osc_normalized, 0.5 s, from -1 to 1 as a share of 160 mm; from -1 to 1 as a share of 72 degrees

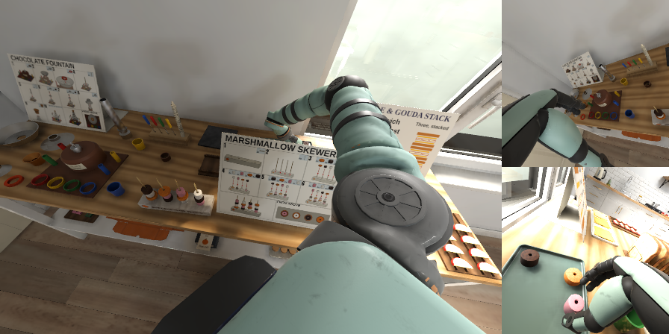R 398 -589 54, 13 -30 -95, -92 -39 0, 45, tips 13 10 104, 18 68 105, 3 68 105. L 414 145 519, 0 0 -100, -100 0 0, 81, tips 13 10 103, 18 -89 104, 3 -90 105. Base. Head -39 47. Camera 108 -51 607, 46 -43 -78, -62 -78 6

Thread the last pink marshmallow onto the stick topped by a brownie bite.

[-0.039, -0.011, -0.139, 0.000, 0.000, 0.000, 0.23, 0.000, 0.047, 0.000, 0.000, -0.053, 0.000, 0.000, -0.053, 0.000, 0.000, 0.000, 0.000, 0.000, 0.000, 0.000, -1.00, 0.000, 0.000, 0.000, 0.000, 0.000, 0.000, 0.000, 0.000, 0.000, 0.000, 0.000, 0.000, 0.000, 0.000]
